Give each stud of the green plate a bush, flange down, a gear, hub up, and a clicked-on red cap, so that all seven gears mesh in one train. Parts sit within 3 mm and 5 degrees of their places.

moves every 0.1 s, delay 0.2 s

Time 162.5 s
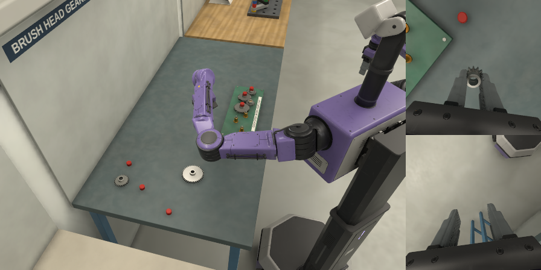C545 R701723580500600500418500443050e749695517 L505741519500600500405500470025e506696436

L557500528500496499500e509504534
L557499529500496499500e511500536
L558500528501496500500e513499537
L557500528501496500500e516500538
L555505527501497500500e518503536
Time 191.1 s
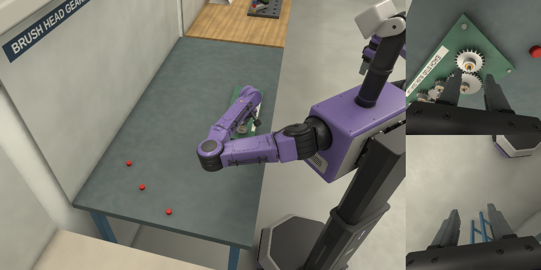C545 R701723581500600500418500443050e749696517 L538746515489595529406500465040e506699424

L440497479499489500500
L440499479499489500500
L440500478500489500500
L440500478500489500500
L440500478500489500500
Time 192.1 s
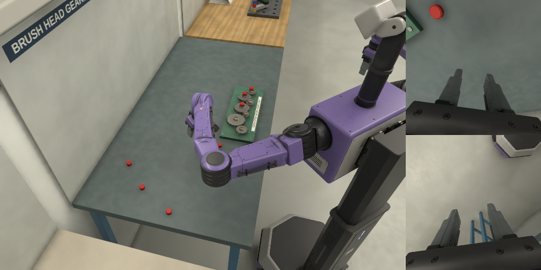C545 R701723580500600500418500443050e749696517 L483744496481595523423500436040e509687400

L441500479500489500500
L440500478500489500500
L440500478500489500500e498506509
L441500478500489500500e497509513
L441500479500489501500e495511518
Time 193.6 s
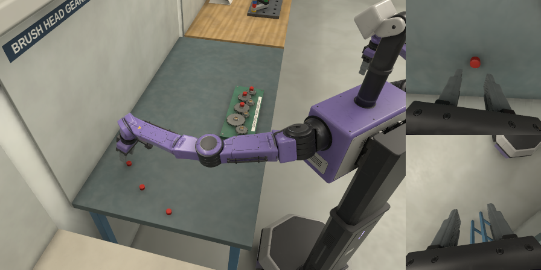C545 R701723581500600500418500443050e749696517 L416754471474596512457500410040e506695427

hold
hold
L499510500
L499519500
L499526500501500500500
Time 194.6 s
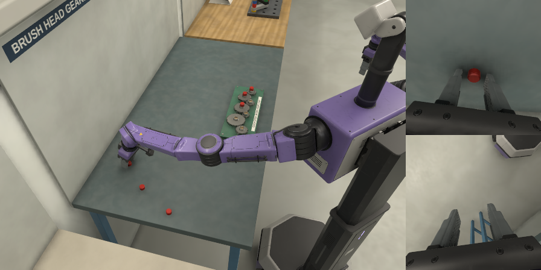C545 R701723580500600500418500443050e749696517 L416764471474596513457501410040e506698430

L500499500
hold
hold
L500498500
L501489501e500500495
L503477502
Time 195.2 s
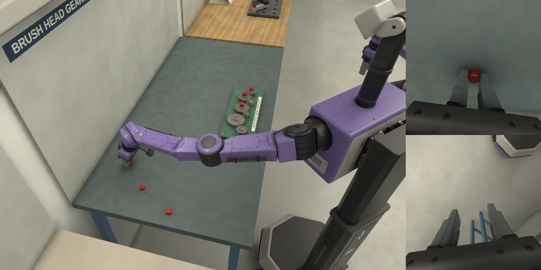C545 R701723580500600500418500443050e749696517 L416764471474596513457501410021e506698430

L512465508500502500500
L523458515500503500500
L535460523500505500500
L544467528500506500500
L550477533500508499500
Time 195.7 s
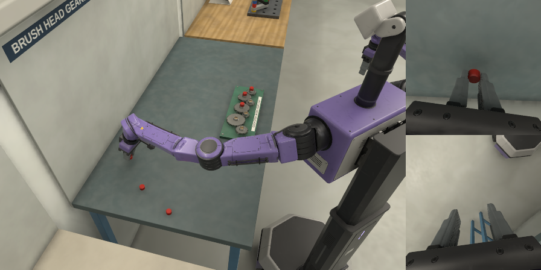C545 R701723580500600500418500443050e749696517 L421751475473595514455500411021e506694419

L552484535500508499500e501496487
L553492536500508498500e501499493
L554497536500508499500e501501496
L555500537500508499500e500502501
L555501537500509499500e499502506
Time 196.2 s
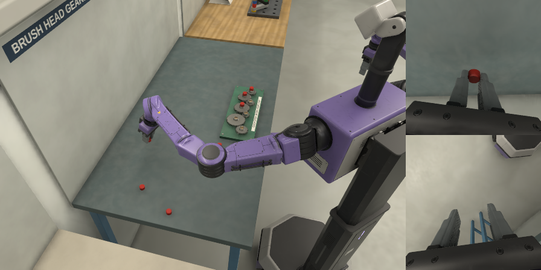C545 R701723580500600500418500443050e749696517 L443742490475595516445500417021e506692412

L555501537500509499500e499504509
L555500537500508499500e499505512
L555500537500508499500e499508516
L555501536500508499500
L554501536500508500500
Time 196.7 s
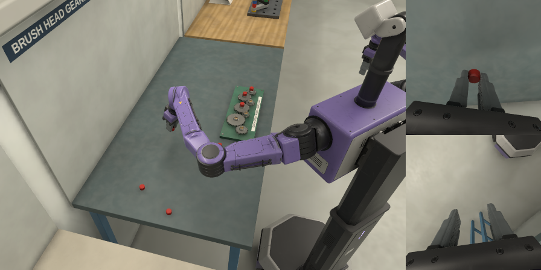C545 R701723580500600500418500443050e749696517 L468742506477595520435500424021e506694416

L554500536500508500500
L554500536500508500500e501509530
L554500536500508499500
L554500536500508499500
L554500536500508500500
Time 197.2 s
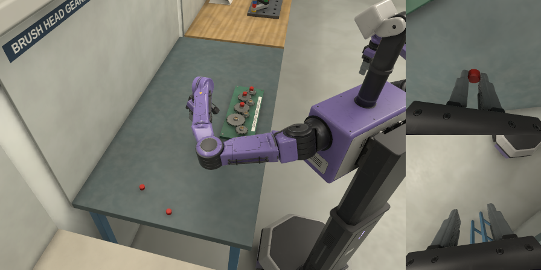C545 R701723580500600500418500443050e749696517 L493742523480595522426500433021e506697429

L554499536500508500500e508507540
L554499536500508500500e510508539
L554500536500508500500e513508541
L554500536501508500500e515505541
L554500536501508500500e518504542
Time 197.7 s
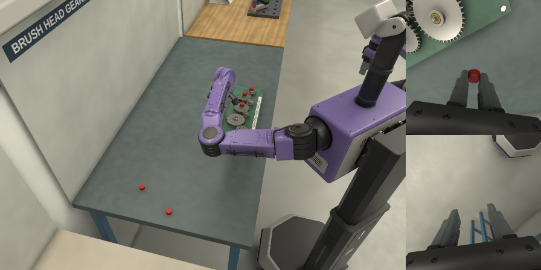C545 R701723580500600500418500443050e749696517 L518742540483596524418500443021e510700447

L554499535501509500500e521502542
L554500535500508500500e524502541
L553501535500508500500e528501542
L552506534501508500500e530503539
L547511531501507500500e530506533
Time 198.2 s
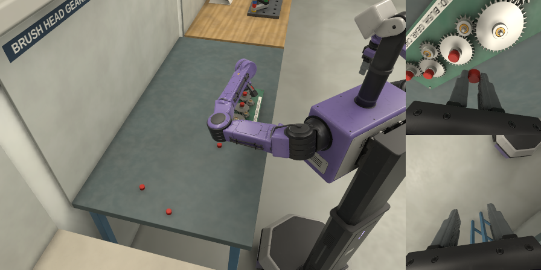C545 R701723580500600500418500443050e749696517 L542742556486596526411500454021e520701467

L534517522501505499500
L520520513
L507515505
L501507501501501500500
hold
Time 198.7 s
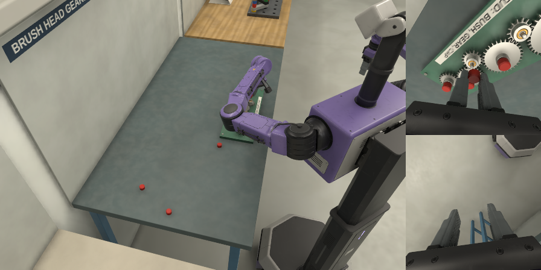C545 R701723581500600500418500443050e749696517 L559748567489596527408500462021e529703477

hold
hold
L500503500
L499507500
L499510500
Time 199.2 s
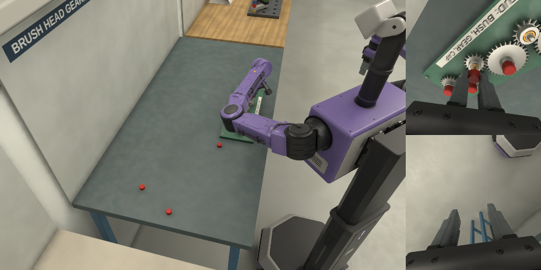C545 R701723580500600500418500443050e749696517 L559749567489595528407500462021e529704477

L500512500
L500511499
L500512500
L500508500e502506500
L500506500
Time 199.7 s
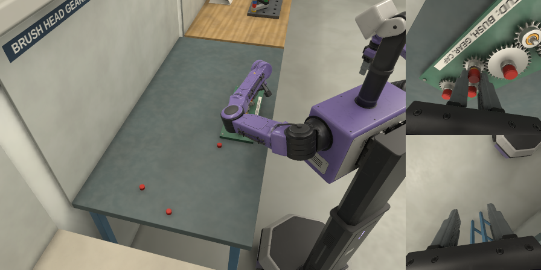C545 R701723580500600500418500443050e749696517 L559753567489595528407500462021e529705476

L500503500
L500499500
L500498500
hold
hold
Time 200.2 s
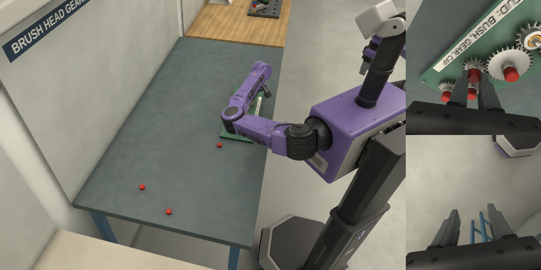C545 R701723580500600500418500443050e749696517 L559753567489595528407500462021e530706476

L500498500500500500519
hold
hold
hold
L499498499
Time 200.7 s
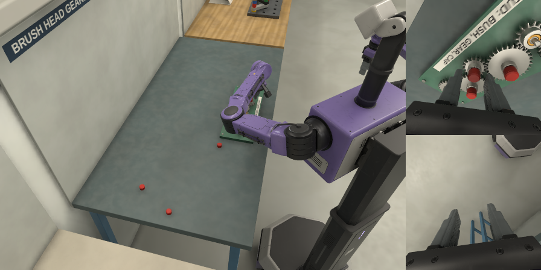C545 R701723580500600500418500443050e749696517 L559752567489596528407500462040e530705476

L498489497
L495480493499499500500
L487477478e483492486
L477481462498498499500e472494471
L469489449497497499500e466498458
L465496443497497499500e466497452
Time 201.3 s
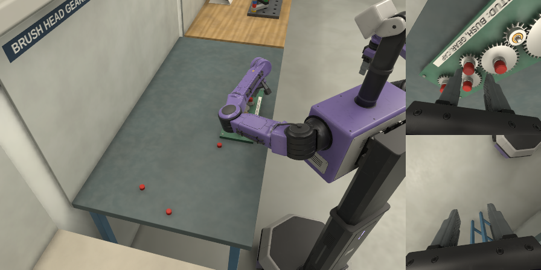C545 R701723581500600500418500443050e749696517 L555745561489596527408500461040e524702471

L465500442496497499500e469497448
L465501442496497498500e473496445
L466500442496497498500e477494443
L466501442496497498500e481492441
L465501442496497499500e486491441
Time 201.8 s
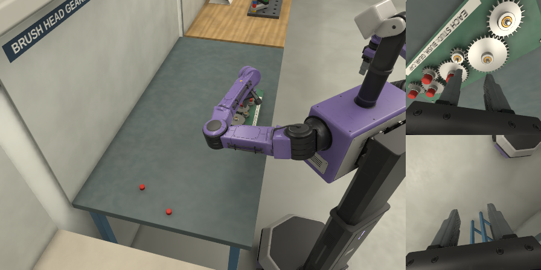C545 R701723581500600500418500443050e749696517 L540744535490597522410501457040e510701447

L465501442496497499500
L465502442496497498500
L466501442496497498500
L466500442496497498500
L466500442496497499500
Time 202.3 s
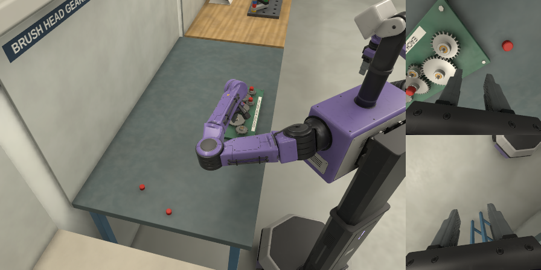C545 R701723580500600500418500443050e749696517 L524744508491598517412500453040e506694418

L465501442496497498500
L465501442497497498500
L465500442497496498500
L465500442497497499500e527473454
L466500442496497498500
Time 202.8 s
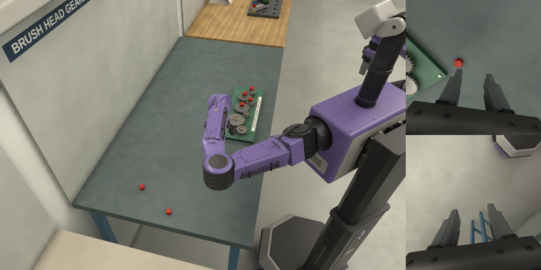C545 R701723580500600500418500443050e749696517 L508744482493599512414500449040e513683392

L466500443496497498500
L466500443497497498500
L466500443497497499500
L466500443497497499500
L466500443497497499500
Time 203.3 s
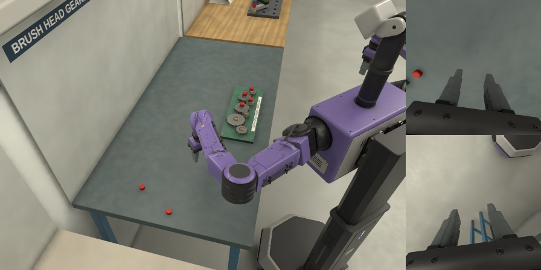C545 R701723580500600500418500443050e749696517 L493744456495600508417500445040e526673375

L466500443497497498500
L466501443497497498500
L466503443497497498500
L466506444497497499500
L468513446497497499500
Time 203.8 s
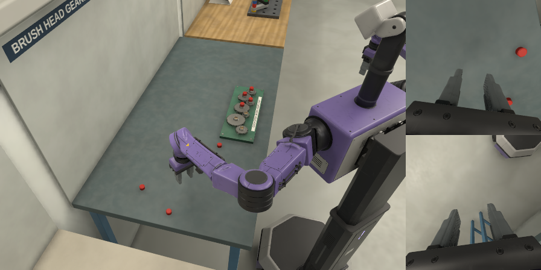C545 R701723580500600500418500443050e749696517 L477745430498600504419501441040e535671368

L472519452497497499500
L480524466498498499500
L488524480
L494517492
hold
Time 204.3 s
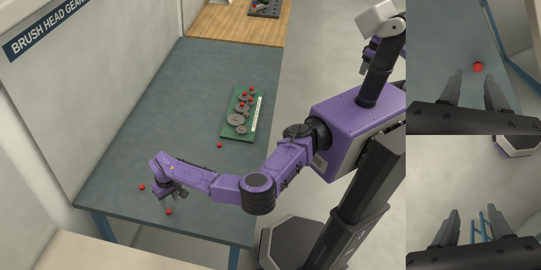C545 R701723580500600500418500443050e749696517 L466753410500600501421501438040e534673368

hold
hold
hold
hold
L500510500
L500519500
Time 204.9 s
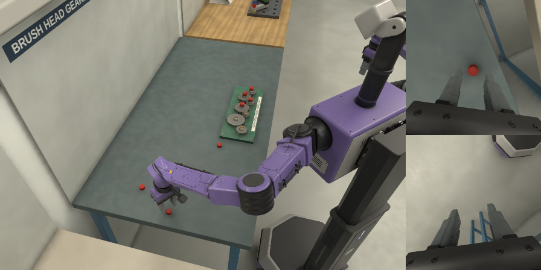C545 R701723580500600500418500443050e749696517 L465755410500600500421500438040e534673368

L500526501
L500524500
L500516500
hold
hold
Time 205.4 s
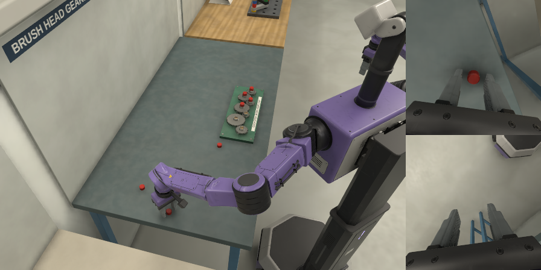C545 R701723580500600500418500443050e749696517 L465764410500600500421500438040e531675370

L501500500500500500460
hold
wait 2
L500499500
L501490501
L502478503
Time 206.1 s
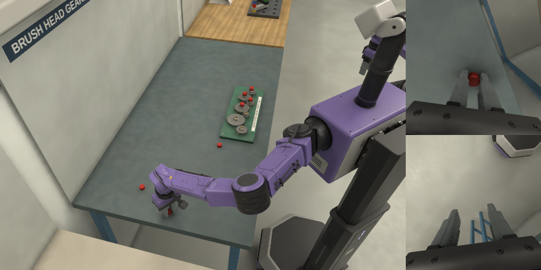C545 R701723580500600500418500443050e749696517 L466765410500600500421500438021e531675370

L508465512
L515458522
L523460535
L527466543500501499500
L531476549
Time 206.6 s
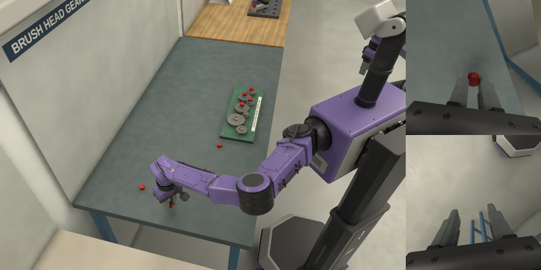C545 R701723580500600500418500443050e749696517 L469752415499600500421500438021e535672368

L533484551500501499500
L535492553500501500500
L535497554500502500500
L535499554
L535500554
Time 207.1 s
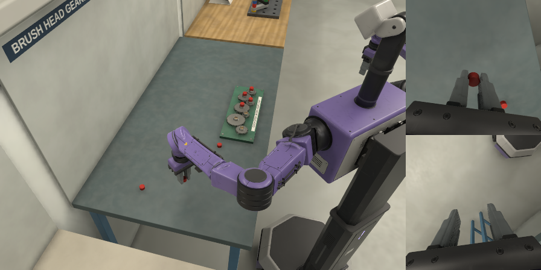C545 R701723580500600500418500443050e749696517 L483743437499600500421499439021e531670372

L535500554500501499500
L535500553
L535500553501502500500
L535500553
L535500554501502500500
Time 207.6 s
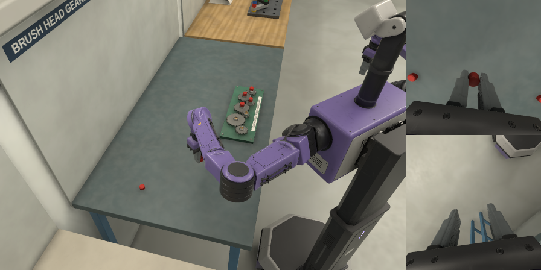C545 R701723580500600500418500443050e749696517 L499743462500600499420499441021e519677383

L535500554
L535500554
L535500554500501500500e483532558
L535500553
L535500553501501500500
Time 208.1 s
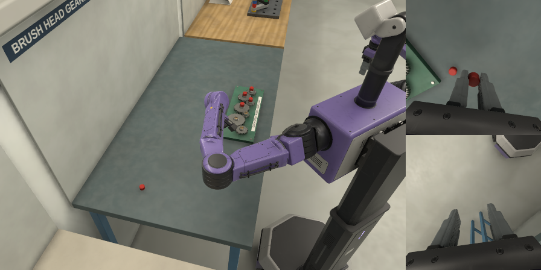C545 R701723580500600500418500443050e749696517 L515743487500600499418500442021e508690406

L535500553501501500500
L535500553501502500500e503516563
L535500553e508514563
L535500553e513512562
L535500554501501500500e517506561
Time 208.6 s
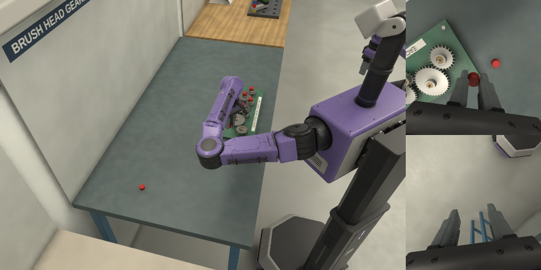C545 R701723580500600500418500443050e749696517 L531743511500600499417500444021e507700435

L535501553e521504558
L533505551501502500500e524505553
L530511546e526508546
L521518533e521511531
L512521519e514512516
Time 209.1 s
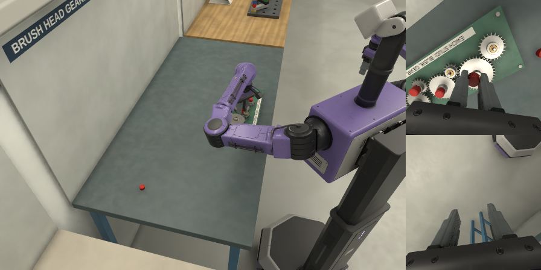C545 R701723580500600500418500443050e749696517 L547744535500600499416499446021e517702461

L504516507
L500508502
hold
hold
hold
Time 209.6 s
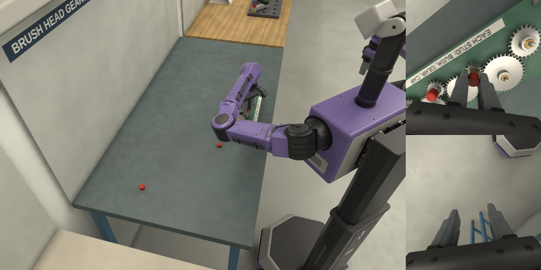C545 R701723580500600500418500443050e749696517 L552750543500600500416500446021e520706466

L499503500
L499506499
L499509499
L500510499
L500509500
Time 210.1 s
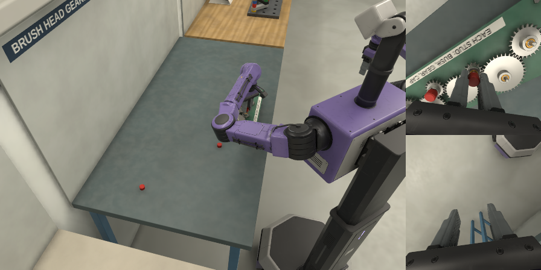C545 R701723580500600500418500443050e749696517 L552752543500600500416500446021e520706465

L500507500
L499506500
L499507500
L499503500
L499498500e501501501
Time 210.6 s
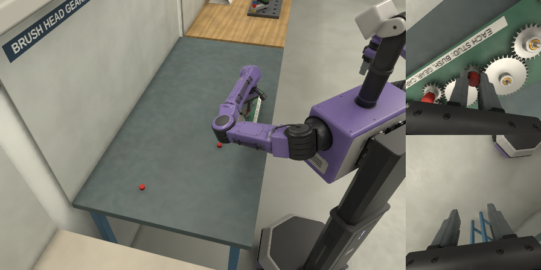C545 R701723580500600500418500443050e749696517 L552754543500600500416500446021e521707465

hold
L500497500
hold
hold
L500500500
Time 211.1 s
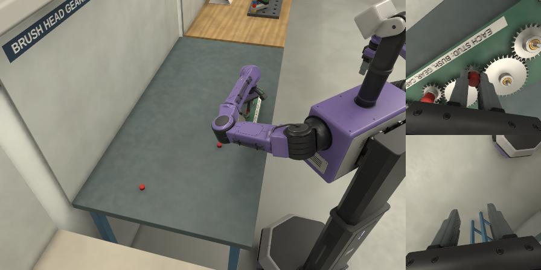C545 R701723581500600500418500443050e749696517 L552754543500600500416500446021e521708465

hold
hold
hold
L500500500500500500519
hold
hold
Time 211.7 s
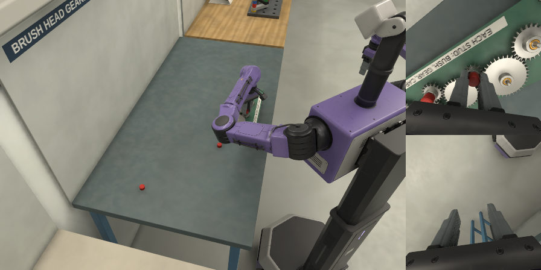C545 R701723580500600500418500443050e749696517 L552754543500600500416500446021e521707465

hold
L500499499
L498491498
L495480496
L483475486e487488487
L470479473e480490472
